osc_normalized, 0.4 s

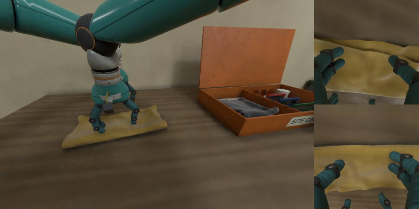R 473 126 56, 14 5 -99, -32 95 1, 79, tips 0 -48 146, 12 47 147, -12 47 147. L 603 156 55, -3 -2 -100, 42 -91 0, 78, tips 0 48 145, 12 -47 146, -12 -47 147. Base. Head 0 28. Camera 199 0 270, 88 0 -47, 0 -100 0

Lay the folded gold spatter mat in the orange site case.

[0.012, 0.004, -0.062, 0.000, 0.000, 0.000, -0.25, 0.000, 0.000, 0.000, 0.000, 0.000, 0.000, 0.000, 0.000, 0.000, 0.005, 0.004, -0.067, 0.013, 0.016, 0.023, -0.25, 0.000, 0.000, 0.000, 0.000, 0.000, 0.000, 0.000, 0.000, 0.000, 0.000, 0.000, 0.000, 0.000, 0.000]
